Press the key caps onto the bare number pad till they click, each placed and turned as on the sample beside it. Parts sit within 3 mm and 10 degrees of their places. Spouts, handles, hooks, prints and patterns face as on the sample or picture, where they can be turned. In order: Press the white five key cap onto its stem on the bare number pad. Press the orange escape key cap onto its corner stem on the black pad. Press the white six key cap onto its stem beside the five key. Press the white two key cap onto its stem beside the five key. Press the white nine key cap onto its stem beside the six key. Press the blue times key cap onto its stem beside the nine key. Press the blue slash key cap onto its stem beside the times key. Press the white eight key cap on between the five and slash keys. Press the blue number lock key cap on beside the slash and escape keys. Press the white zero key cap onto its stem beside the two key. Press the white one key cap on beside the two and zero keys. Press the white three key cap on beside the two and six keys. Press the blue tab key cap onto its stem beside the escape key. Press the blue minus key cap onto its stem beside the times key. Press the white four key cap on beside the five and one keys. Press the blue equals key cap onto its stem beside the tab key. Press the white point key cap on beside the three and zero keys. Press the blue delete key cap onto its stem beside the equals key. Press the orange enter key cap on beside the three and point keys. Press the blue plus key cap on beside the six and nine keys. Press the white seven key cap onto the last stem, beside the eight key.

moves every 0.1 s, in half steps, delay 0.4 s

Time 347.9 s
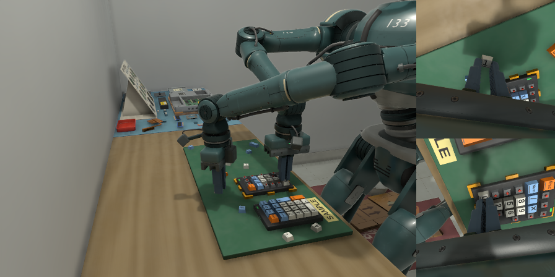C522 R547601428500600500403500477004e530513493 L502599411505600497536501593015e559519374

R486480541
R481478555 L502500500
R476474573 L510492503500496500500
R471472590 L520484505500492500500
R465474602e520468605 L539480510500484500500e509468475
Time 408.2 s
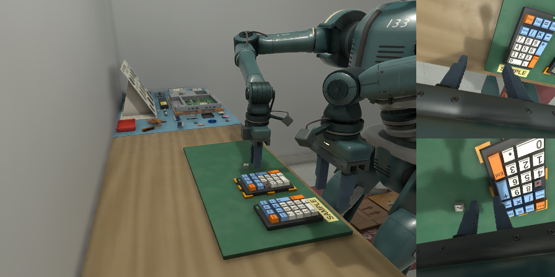C522 R529598447498600500508500400025e530517515 L556580371500600500477501597060e606502321

R497506512
hold
hold
hold
R498508500
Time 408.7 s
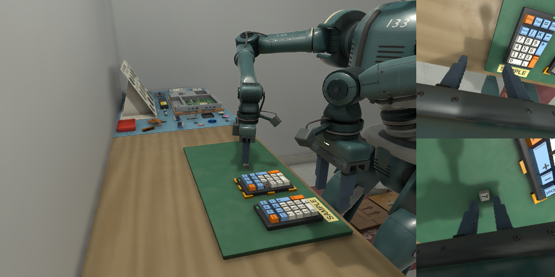C522 R523601460495600500490500401025e533517528 L556580371500600499477501597060e606502321

R498516500
R500522500500502500500
R500520500
R500514500
R500508500500500500487
hold
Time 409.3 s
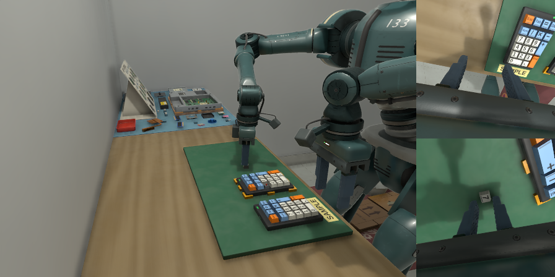C522 R523604460495600501489500401025e533518528 L556580371500600499477501597060e606502321

hold
hold
hold
R500500500500500500495
R500496500
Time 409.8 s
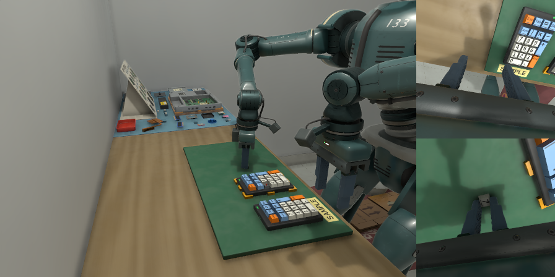C522 R523607460495600501488500401016e533520527 L556580371500600499477501597060e606502321

R500490498500502500500
R502480492500506500500
R507466478500522500500
R512456461500538500500
R517462439500560498500
R522472419500580498500
R527488404500592498500e485510405
R527500400500598500500e490514398
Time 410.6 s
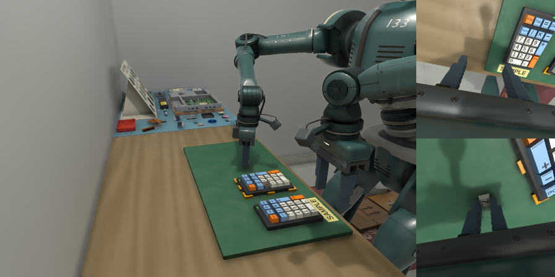C522 R523603459495600501484500401016e533519526 L556580371500600499477501597060e606502321

R525508411500588502500
R520510429500572502500
R513508453500550500500
R506508472500530500500
R501504486
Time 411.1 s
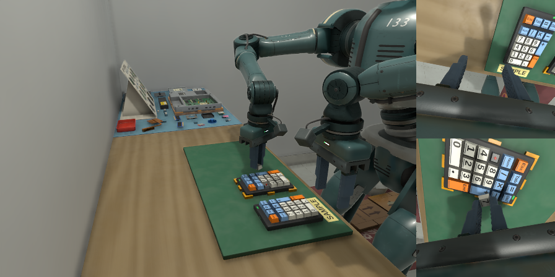C522 R530596436498600504420501440016e530520505 L556580371500600499477501597060e606502321

R502500496
hold
hold
R500506500500502500500
R500510502
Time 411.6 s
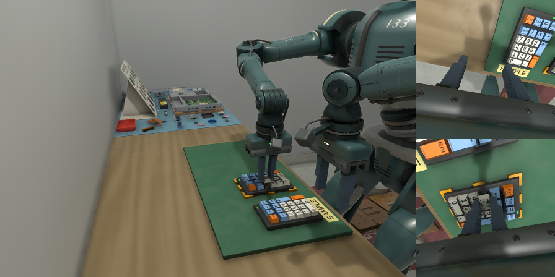C522 R533598424499600506403501477016e531523493 L556580371500600499477501597060e606502321

R500512502
R500512500
R500510500
R500506500500498500510
R500502500500500500504
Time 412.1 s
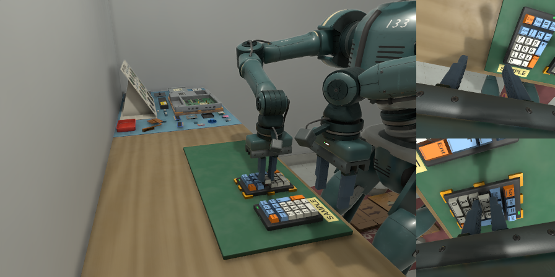C522 R534599424499600505402500478016e531524493 L556580371500600499477501597060e606502321

hold
R500498498498500500500
R502496496494500498500
R502496494492500498500
R502498494494500498500
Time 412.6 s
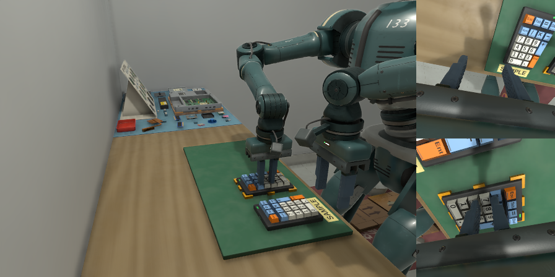C522 R534601424499600505403501478020e531525493 L556580371500600499477501597060e606502321

R500498496
R500498498498500500500
hold
R500500500500500500487
hold
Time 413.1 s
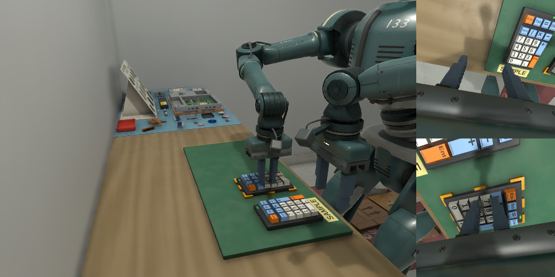C522 R534601423500600501402500478020e531525495 L556580371500600499477501597060e606502321

hold
hold
hold
R500504500
R500510500
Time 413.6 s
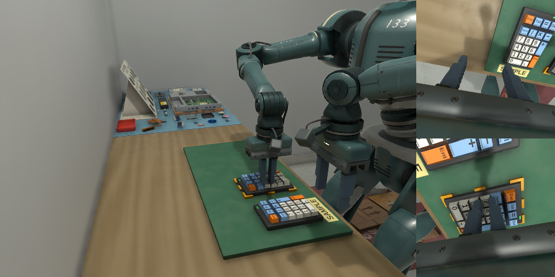C522 R534600423500600500402500478013e531525495 L556580371500600499477501597060e606502321

R500512500
R500512500
hold
R500512500
hold
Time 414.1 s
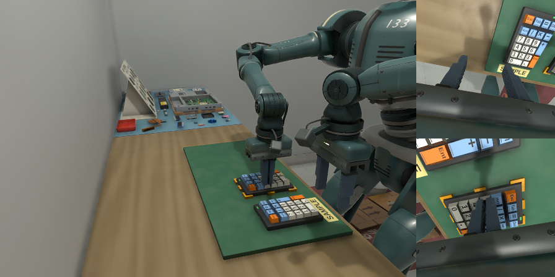C522 R534601423500600500402500478004e531526495 L556580371500600499477501597060e606502321

hold
R500510500
R500506500500500500540
R498498506500500500540
R501490514500500500540
R500476530500500500540
R498468546500500500534
R496462568
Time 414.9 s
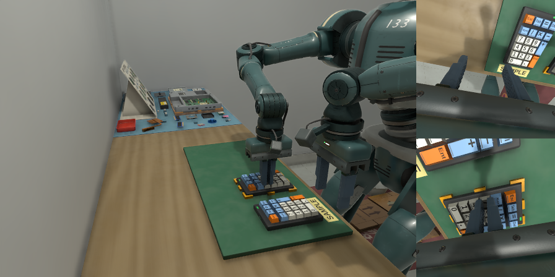C522 R534601423500600500402500478012e531526494 L556580371500600499477501597060e606502321

R497458586
R496456604
R494456616
R496460614
R496466604e538474604
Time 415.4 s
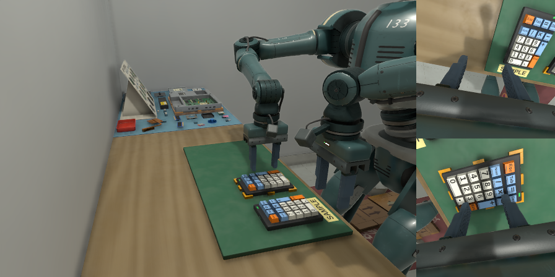C522 R533593436500600500402500478057e530521505 L556580371500600500477500597060e606502321

R497474586e538476580
R498480566
R498488544
R497492526
R499496512
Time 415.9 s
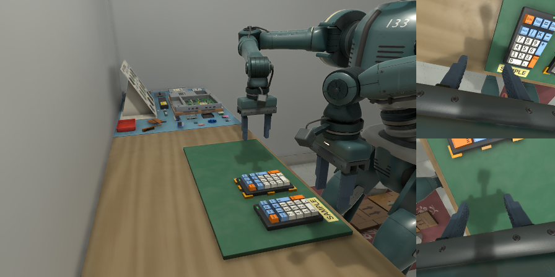C522 R531583465499600500402499478060e536513536 L556580371500600500477500597060e606502321

hold
hold
hold
hold
hold
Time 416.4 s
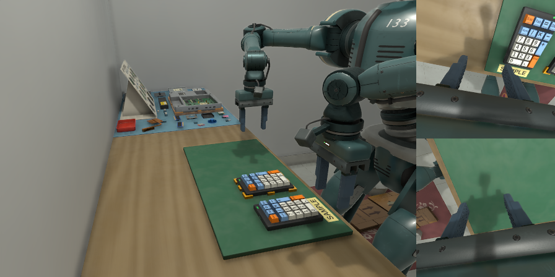C522 R531580474500600500403500478060e542511546 L556580371500600499477501597060e606502321

hold
hold
hold
hold
hold
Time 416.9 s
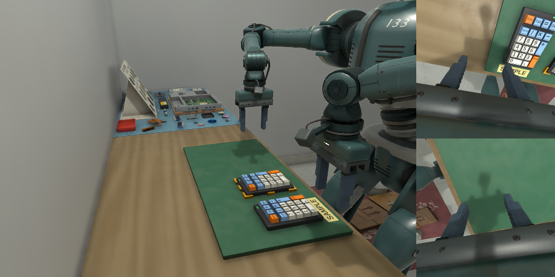C522 R531580474500600501402500478060e542511546 L556580371500600499477501597060e606502321

hold
hold
hold
hold
hold
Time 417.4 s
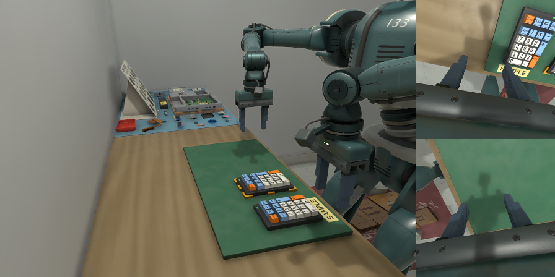C522 R531580474500600501402500478060e542511546 L556580371500600499477501597060e606502321

done
